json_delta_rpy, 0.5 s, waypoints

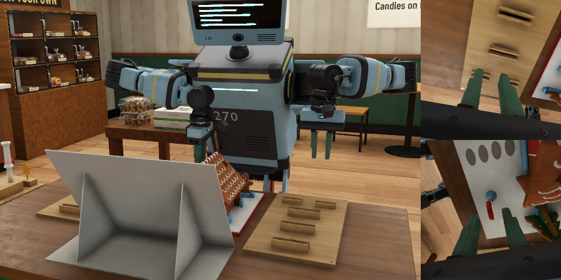R 390 -42 112, -6 -6 -100, 100 2 -7, 33. L 475 348 191, 0 0 -100, 2 -100 0, 24. Base. Camera 1628 480 515, -90 -35 -24, -36 93 -1

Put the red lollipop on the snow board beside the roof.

{"right": {"position": {"x": -2.2, "y": -2.7, "z": -31.8}, "rotation": {"roll": -0.3, "pitch": -0.3, "yaw": 0.5}, "grip": 0.27}, "left": {"position": {"x": 0.1, "y": -0.2, "z": -0.3}}, "base": {"forward": -0.1, "left": 0.0, "turn_left": 0.0}}
